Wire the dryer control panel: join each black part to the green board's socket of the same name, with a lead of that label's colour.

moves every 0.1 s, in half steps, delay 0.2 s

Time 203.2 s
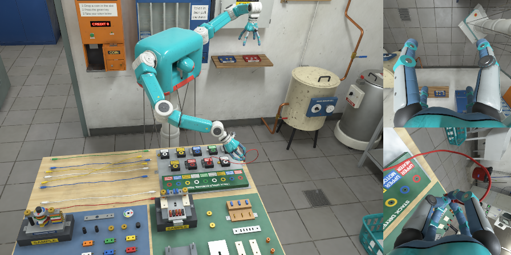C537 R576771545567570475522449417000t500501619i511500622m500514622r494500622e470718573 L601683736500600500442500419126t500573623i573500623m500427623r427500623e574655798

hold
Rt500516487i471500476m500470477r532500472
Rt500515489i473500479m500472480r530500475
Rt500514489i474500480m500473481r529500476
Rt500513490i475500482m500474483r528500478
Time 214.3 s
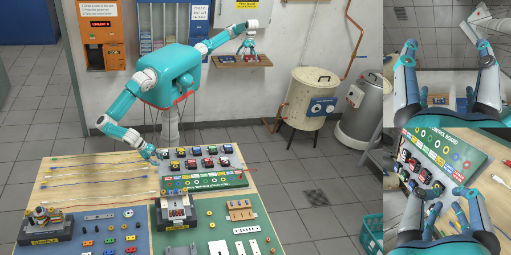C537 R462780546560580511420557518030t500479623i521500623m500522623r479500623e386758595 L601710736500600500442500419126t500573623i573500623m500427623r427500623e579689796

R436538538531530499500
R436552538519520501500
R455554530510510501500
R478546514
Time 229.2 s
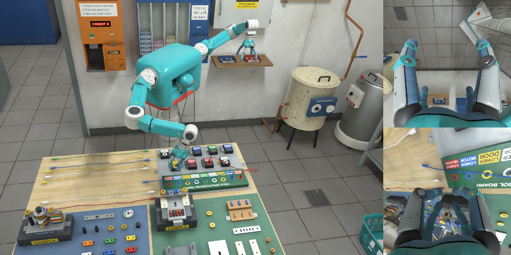C537 R480776531455589488565523428030t500478623i522500623m500522623r479500623e435717557 L601710736500600500442500419126t500573623i573500623m500427623r427500623e579689796

R390520479511482533500e461488504
R399530483506490519500
R427534488
R459534496501498502500
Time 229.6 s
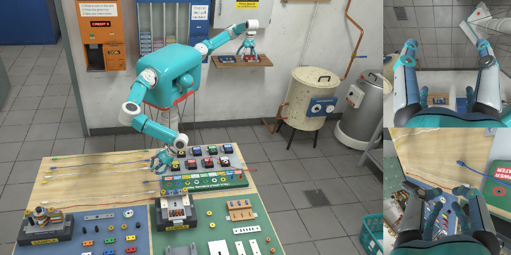C537 R456781527436576488566546440030t500478623i522500623m500522623r479500623e427713557 L601710736500600500442500419126t500573623i573500623m500427623r427500623e579689796

R483520498
hold
hold
hold
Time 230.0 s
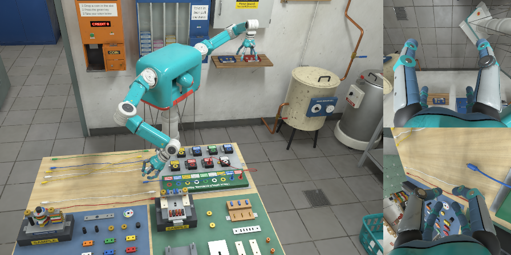C537 R450786526435575487566547441030t500478623i522500623m500522623r479500623e424714558 L601710736500600500442500419126t500573623i573500623m500427623r427500623e579689796

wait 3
R501498502
hold
hold
L498498501
R498500501
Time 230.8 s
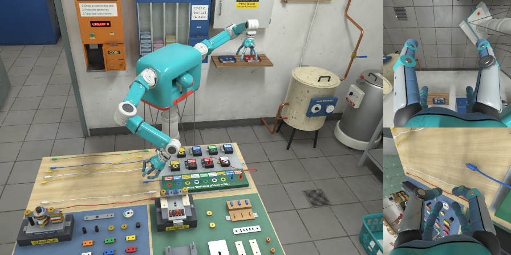C537 R451786526436575487566547441030t500478623i522500623m500522623r479500623e424714558 L601710736500600500442500419126t500573623i573500623m500427623r427500623e579689796

R493512513501506490500
R487530526502512478500
R480550534504516466500
R478564538505518460500
R482570533504514470500
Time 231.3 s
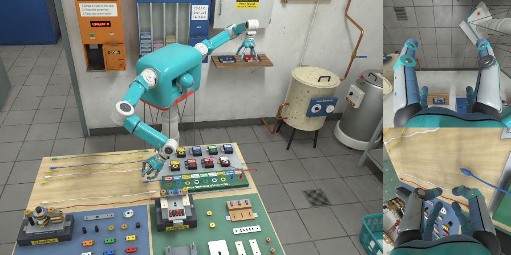C537 R448793531447585493568537437030t500478623i522500623m500522623r479500623e418714559 L601710736500600500442500419126t500573623i573500623m500427623r427500623e579689796

R489570525501508486500
R495558516
R498540508
R497518502
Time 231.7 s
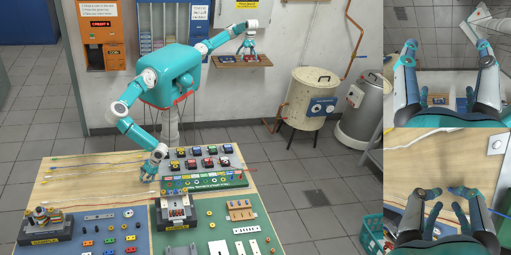C537 R446808537459591498568529433030t500478623i522500623m500522623r479500623e413717561 L601710736500600500442500419126t500573623i573500623m500427623r427500623e579689796

R498504501
hold
hold
Rt500505500i495500500m500496500r504500500
Ri494500500r505500500
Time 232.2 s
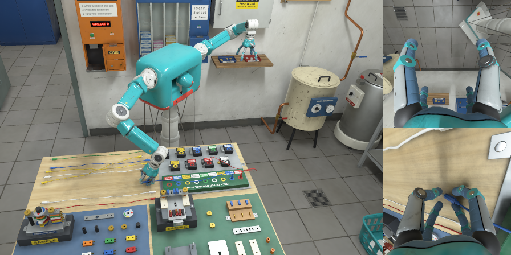C537 R446811537459591498568529433030t500478623i522500623m500522623r479500623e414719561 L601710736500600500442500419126t500573623i573500623m500427623r427500623e579689796

Rt500506500m500495500
Rt500505500i494500500m500495500r505500500
Rt500505500i494500500m500495500r505500500
Rt500505500i494500500m500495500r505500500
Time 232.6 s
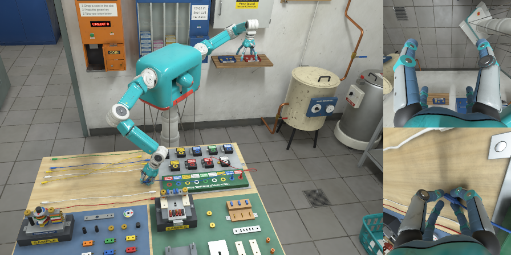C537 R446811537459591498568529433019t500485623i516500624m500517623r483500623e414719561 L600710736500600500442500419126t500573623i573500623m500427623r427500623e579689796

Rt500505500i500500499m500500499r505500500
Rt500505500i500500499m500501499r505500500
Rt500506500r505500500
Rt500506500r506500500
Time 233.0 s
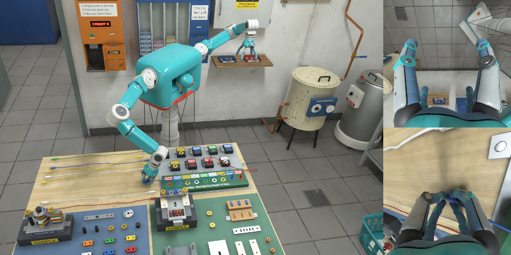C537 R446811537459591498568529433013t500491624i515500624m500517623r489500623e414719561 L600710736500600500442500419126t500573623i573500623m500427623r427500623e579689796

Rt500500499r504500500
R500498500t500508495i487500494m500487495r512500493
Rt500507495i489500495m500489495r509500493
Rt500508496i489500495m500489496r510500494
